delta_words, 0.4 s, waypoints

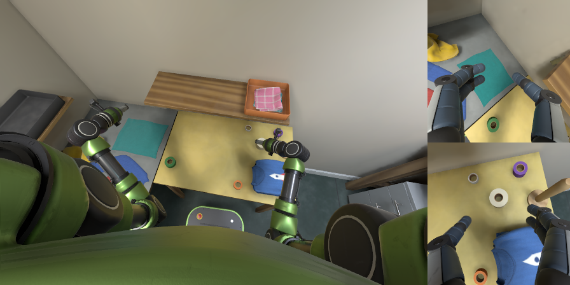R 288 773 390, 14 85 51, 96 0 -27, 97, tips 0 -58 146, 12 56 147, -12 56 147. L -440 600 454, -32 71 63, 77 -20 61, 47, tips 0 33 145, 12 -31 146, -12 -32 147. Base. Camera 953, 0 89 46, 100 0 0

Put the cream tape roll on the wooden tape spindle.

R right 1 down 50 close 1t500499500i500500500m500500500 L down 51 tipaway 0t500500500i500500500m500500500 B500500501
